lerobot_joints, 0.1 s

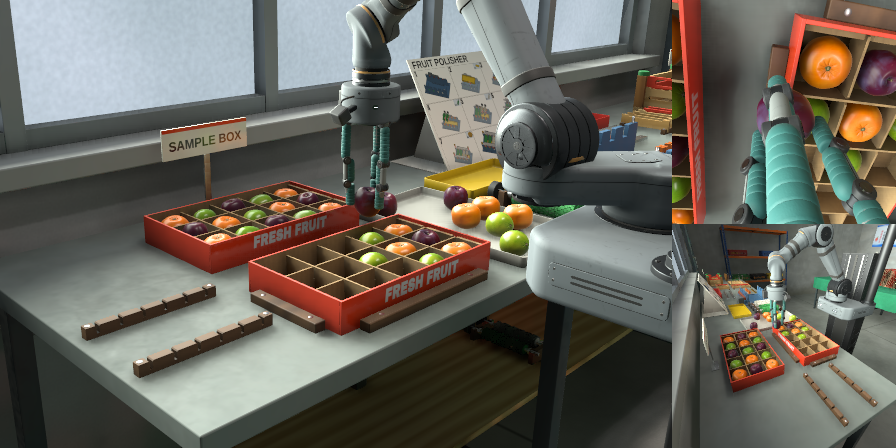R joints -45 54 28 99 -16 62 13, 540 53 99, 0 0 -100, -63 -78 0, 46. Torso joints 694. Base. Camera -337 1021 497, 66 -67 -33, -71 -71 1
{"j1.pos": -45.2, "j2.pos": 54.4, "j3.pos": 28.2, "j4.pos": 98.9, "j5.pos": -16.4, "j6.pos": 61.9, "j7.pos": 12.8, "grip.pos": 36, "t1.pos": 693.6, "forward.pos": 0.0, "left.pos": 0.0, "turn_left.pos": 0.0}

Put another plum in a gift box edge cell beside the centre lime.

{"j1.pos": -50.3, "j2.pos": 54.2, "j3.pos": 26.3, "j4.pos": 102.4, "j5.pos": -15.7, "j6.pos": 60.3, "j7.pos": 18.4, "grip.pos": 35, "t1.pos": 693.6, "forward.pos": 0.0, "left.pos": 0.0, "turn_left.pos": 0.0}
